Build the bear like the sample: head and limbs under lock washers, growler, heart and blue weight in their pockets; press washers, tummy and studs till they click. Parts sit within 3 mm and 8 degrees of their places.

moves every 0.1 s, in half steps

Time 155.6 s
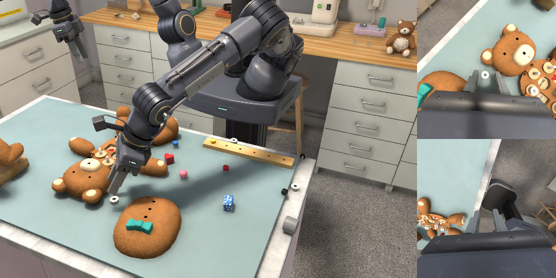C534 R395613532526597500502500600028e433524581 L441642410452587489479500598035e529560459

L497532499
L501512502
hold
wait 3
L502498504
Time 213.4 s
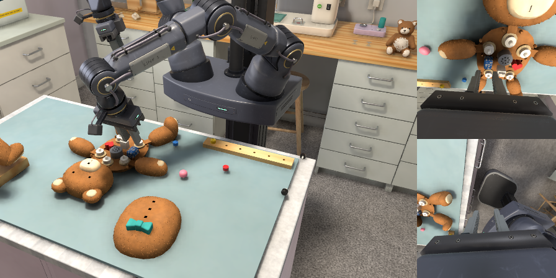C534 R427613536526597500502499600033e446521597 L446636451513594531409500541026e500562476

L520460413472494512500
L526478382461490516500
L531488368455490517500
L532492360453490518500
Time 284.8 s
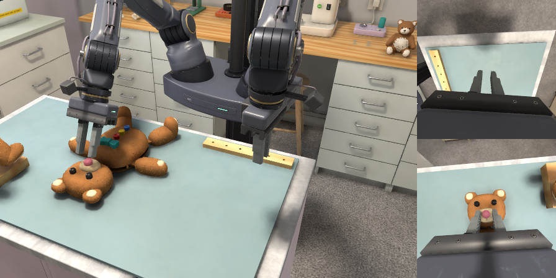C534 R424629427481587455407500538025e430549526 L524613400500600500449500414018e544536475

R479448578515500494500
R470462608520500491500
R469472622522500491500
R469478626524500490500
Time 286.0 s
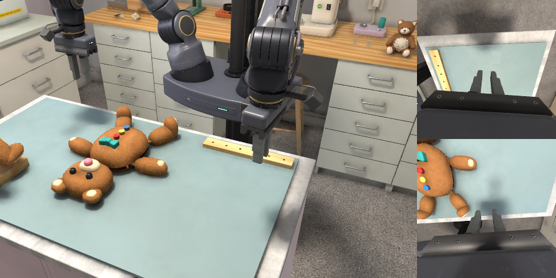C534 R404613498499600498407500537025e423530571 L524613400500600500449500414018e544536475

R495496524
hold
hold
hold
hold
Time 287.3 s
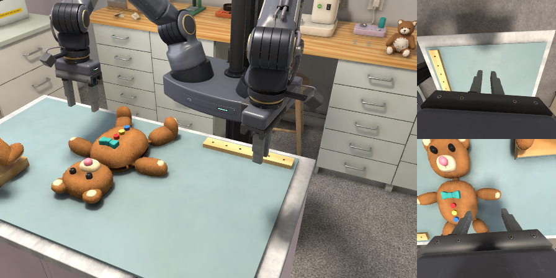C534 R414621462496599491407500537067e421541544 L524613400500600500449500414018e544536475

R532520386491500504500
R532522386491500504500
R531524389489500505500
R530528401491500504500
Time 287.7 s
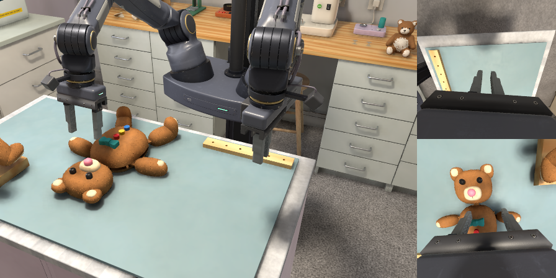C534 R421626438493599485407499538067e428553524 L524613400500600500449500414018e544536475

R521532426493500503500
R513532453494500502500
R504520479
hold
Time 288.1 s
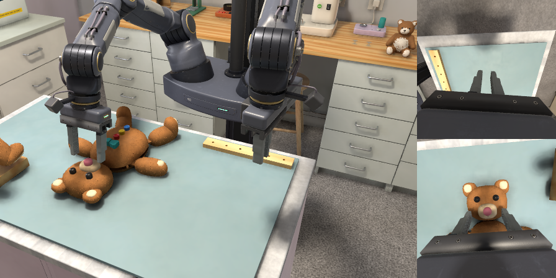C534 R425633426492598482407499538067e432562515 L524613400500600500449500414018e544536475

hold
hold
R497522503
R497542503
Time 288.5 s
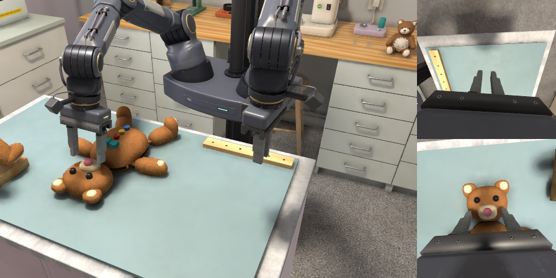C534 R424634426492598481407499538067e432562515 L524613400500600500449500414018e544536475

R497536503
R499510503
hold
hold
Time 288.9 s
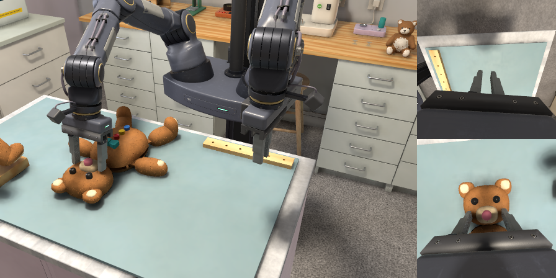C534 R424639426492598481407499538067e432564514 L524613400500600500449500414018e544536475

R499498503500500500460
R499498503500500500460
R502498504500500500460
R502498504
hold
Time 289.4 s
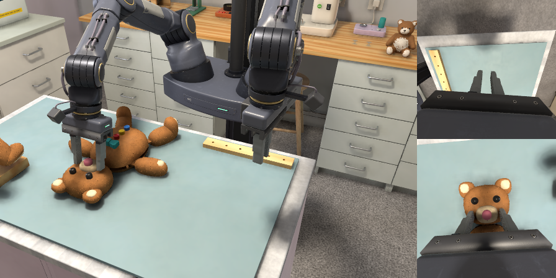C534 R424639426492598481407499538050e432563514 L524613400500600500449500414018e544536475

R499498503498500501460
R499498503497500499490
R499498503500500500490
R501498502500500500490
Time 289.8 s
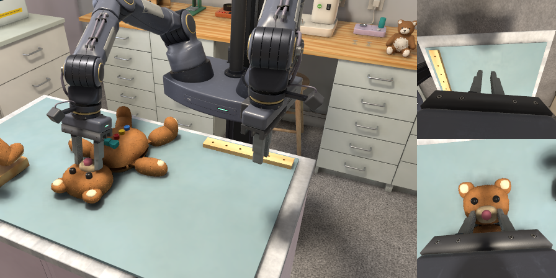C534 R424639426492598481407499538048e431563514 L524613400500600500449500414018e544536475

R501498502500502500500
R497498503500504500500
R497498503500504500500
R497498503500504500500
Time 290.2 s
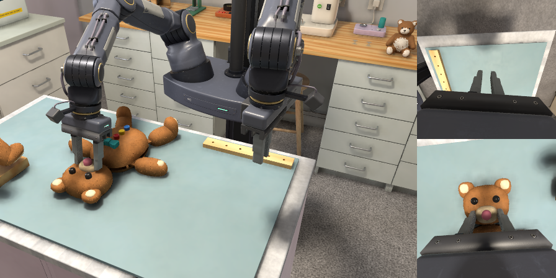C534 R424639426491598481408499540048e432563514 L524613400500600500449500414018e544536475

R499498503500504500500
hold
hold
R499498503498500501515
hold
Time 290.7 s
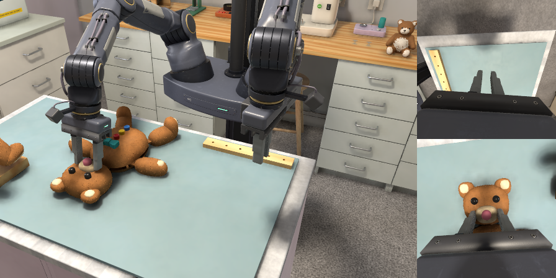C534 R424639426491598481409499541048e432563514 L524613400500600500449500414018e544536475

hold
hold
hold
hold
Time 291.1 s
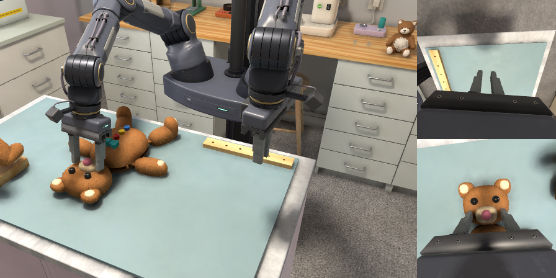C534 R423639426491598481409499541063e432563514 L524613400500600500449500414018e544536475

R500484506e493502503
R499458513501500497500
R491442541504500498500
R480442576506500498500
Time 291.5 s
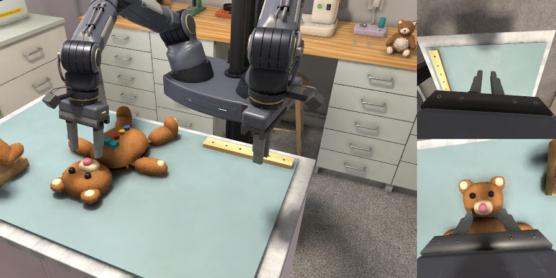C534 R422630432492598483409499541063e430559518 L524613400500600500449500414018e544536475

R471454606507500497500
R469466617508500494500
R467470622508500494500
R467474622509500496500
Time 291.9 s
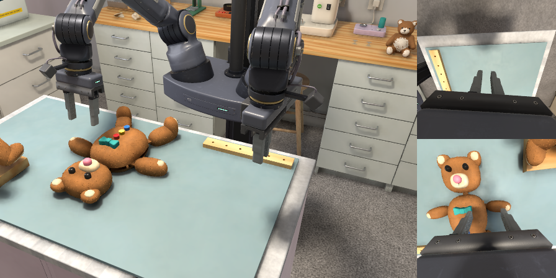C534 R415623456494599488409500541063e423545537 L524613400500600500449500414018e544536475

R468474624511500495500
R469474622511500495500
R469472622511500495500
R470472624511500495500
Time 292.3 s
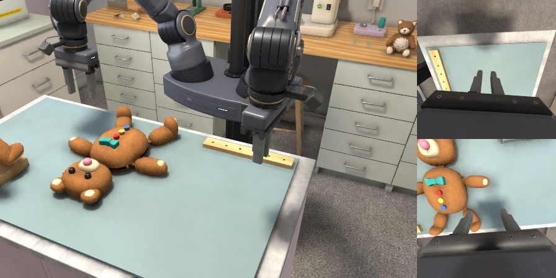C534 R408617482497600495409499541063e421535557 L524613400500600500449500414018e544536475

R471476610509500496500
R476480593507500497500
R485486563506500498500
R493494529
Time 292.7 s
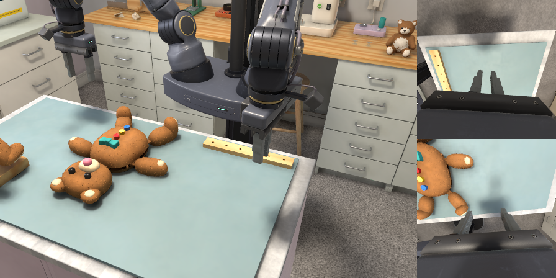C534 R403613499499600499409499540063e424529571 L524613401500600500449500414018e544536475

R499498507
hold
hold
hold
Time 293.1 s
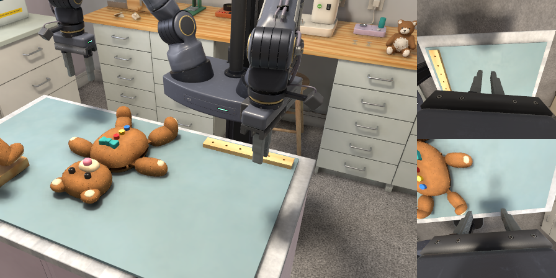C534 R403613499499600500409499541063e424529571 L524613400500600500449500414018e544536475

hold
hold
hold
hold
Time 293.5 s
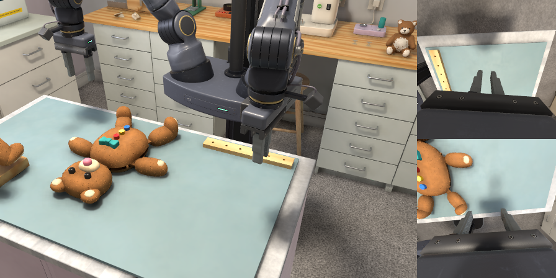C534 R403613499499600500409499541063e424529571 L524613400500600500449500414018e544536475

hold
hold
hold
hold
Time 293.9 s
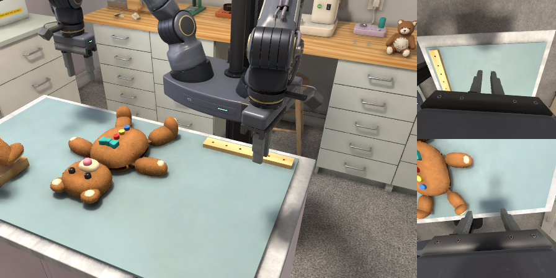C534 R403613499499600500409499541063e424529571 L524613400500600500449500414018e544536475

done
